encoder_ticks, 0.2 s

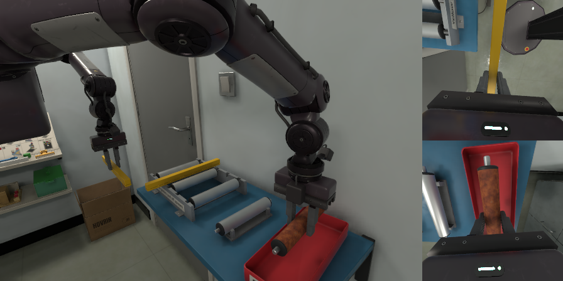R joints 96 66 -125 73 -62 11 -80, 468 -511 81, -1 1 -100, -1 -100 -1, 33. L joints 102 34 -126 128 -60 -10 81, 322 129 106, 0 0 -100, -99 13 0, 18. Torso joints 870. Base. Camera 45 -689 423, 66 69 -30, 71 -70 -7
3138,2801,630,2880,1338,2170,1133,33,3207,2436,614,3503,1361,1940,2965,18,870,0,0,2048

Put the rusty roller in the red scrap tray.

3140,2808,629,2874,1338,2167,1121,0,3207,2437,613,3504,1361,1940,2965,0,870,0,0,2048
